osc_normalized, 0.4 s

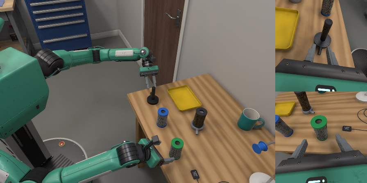R 766 216 90, 39 72 -57, 89 -47 1, 85. L 499 582 61, 53 -55 -65, -71 -70 1, 32. Camera 918 -240 868, -39 62 -68, 85 53 0

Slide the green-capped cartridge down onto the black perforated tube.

[0.000, 0.000, 0.000, 0.000, 0.000, 0.000, -0.55, -0.012, 0.034, -0.009, 0.000, -0.014, -0.152, 0.41]
